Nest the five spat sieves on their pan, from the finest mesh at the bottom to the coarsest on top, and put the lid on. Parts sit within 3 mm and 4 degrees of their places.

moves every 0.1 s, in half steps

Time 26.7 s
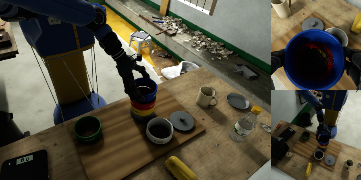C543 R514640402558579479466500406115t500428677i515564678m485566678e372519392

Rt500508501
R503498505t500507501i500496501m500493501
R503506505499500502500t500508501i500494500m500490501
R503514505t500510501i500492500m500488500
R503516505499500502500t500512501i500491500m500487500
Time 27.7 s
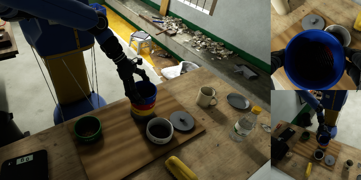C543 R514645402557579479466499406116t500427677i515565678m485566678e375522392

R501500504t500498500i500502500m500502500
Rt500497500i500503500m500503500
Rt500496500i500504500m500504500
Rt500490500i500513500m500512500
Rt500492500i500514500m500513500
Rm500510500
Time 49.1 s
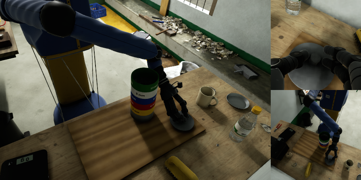C543 R564674390551556435436474428024t500476677i515523678m485523678e435564411

Rt500502499i500498499m500498499
Rt500503498i500498499m500497499
Rt500507496i500497498m500495497
Rt500511497i500493498m500492498
hold
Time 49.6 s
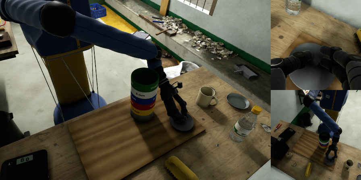C543 R564674390551556435436474428014t500481676i515516676m485520678e435564411

Rt500507498m500492498
R499494502t500507498i500498500m500490497
R499480502i500498500
R501462504m500489497
R499440508
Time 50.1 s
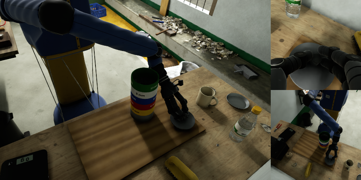C543 R565669390551556435436474428012t500482676i515513676m485521678e434562411

R500422513500498500500
R500404515499496502500
R496398513499494502500t500508497i500499500m500489496
R491396514497492501500
R487396515497492501500
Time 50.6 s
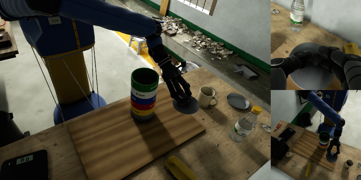C543 R563643393555555437440473425012t500482676i515512676m485520678e427545411

R481396515500492500500
R473398512499492502500
R465400510499492502500
R458406512499492502500
R446416512499490502500
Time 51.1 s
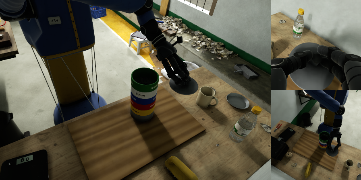C543 R554616396559555441447472420012t500482676i515512676m485520678e413527409

R434428515499490502500
R422444515497490501500
R411464515497490501500e412464472
R404482517499490502500
R402494519499492502500
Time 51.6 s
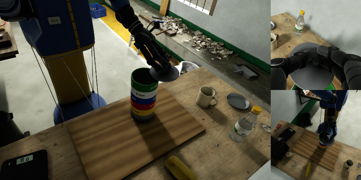C543 R531605401564555446455470416012t500482676i515512676m485520678e389515402

R410508517499494502500
R424514515501494503500
R446518512501496503500
R466516508499498502500
R485510508
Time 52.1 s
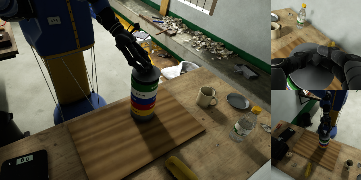C543 R515609403566555449459470414012t500482676i515512676m485520678e375514396

hold
hold
R499498502
hold
R501504504
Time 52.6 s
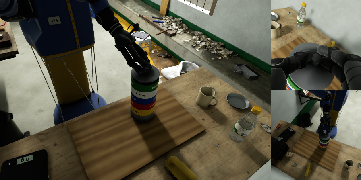C543 R514610403566555449459470414012t500482676i515512676m485520678e374514396

R503510505
R503514505
R501512504e504508495
R501510504e500508494
R503506505e502510494
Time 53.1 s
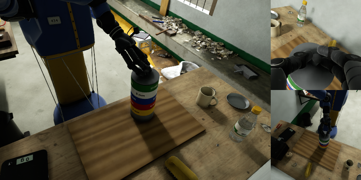C543 R515614404566556449459470414012t500482676i515512676m485520678e376516396

R503504505e502508494
R501502504t500506498m500491497e499506496
R501498504t500502499m500497499
R501496504t500499500i500501500m500501500
Rt500497500i500502500m500502500
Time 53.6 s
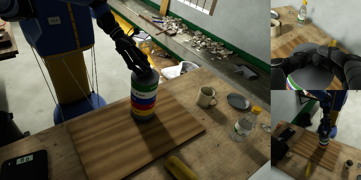C543 R515614404566556449459470414013t500481676i515512676m485522679e377516396

R501496504t500496500i500504500m500503500
Rt500496500i500505500m500504500
Rt500492500i500511501m500507499
Ri500511502m500504500
Ri500509502m500502500
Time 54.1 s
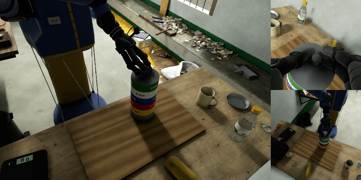C543 R515614404566556449459470414031t500472676i515523677m485528678e377516396

Ri500505501
hold
R503498505
hold
hold
hold
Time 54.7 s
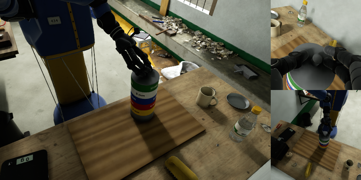C543 R515614404566556449459470414033t500472676i515527678m485528678e377516396

R494482506
R487466513
R474452523
R460444533t500495501i500505501m500504500
R449440542t500487501i500514501m500512500e455454521
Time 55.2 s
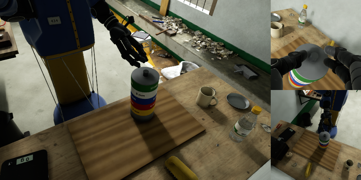C543 R508603410566555449459470414038t500469677i515529678m485530678e371509399

R442442549t500479500i500521500m500520499e454450525
R442450549t500476500i500524500m500524500e457456524
R448460544
R462472534
R474482523
